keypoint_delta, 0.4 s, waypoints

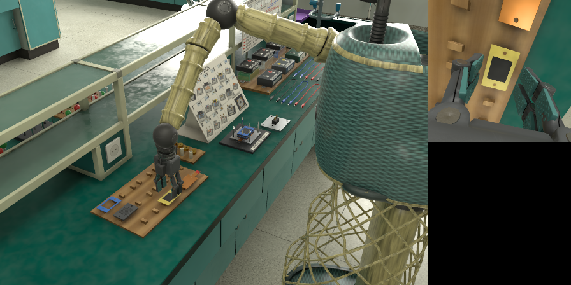R -172 1042 1331, 0 100 0, 84 1 -54, 60. Base. Camera 1934, 0 53 85, 100 0 0

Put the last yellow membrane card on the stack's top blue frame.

R499526500 B500500500
